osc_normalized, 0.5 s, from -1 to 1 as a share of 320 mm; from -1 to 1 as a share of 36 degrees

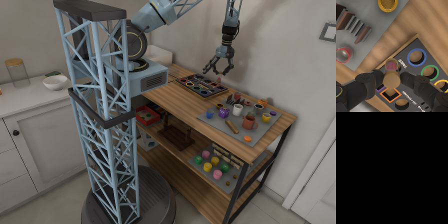R 731 -37 986, 0 1 -100, -64 77 1, 23, tips 0 -24 175, 30 106 172, 0 22 177, -30 106 172. Base. Camera -412 -721 1499, 59 59 -55, 73 -68 5

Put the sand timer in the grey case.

[0.085, 0.140, -0.256, -0.006, -0.005, -0.138, 0.90, 0.000, 0.000, 0.000, 0.000, 0.000, 0.000, 0.000, 0.000, 0.000, 0.000, 0.000, 0.000, 0.000, 0.000, 0.000]
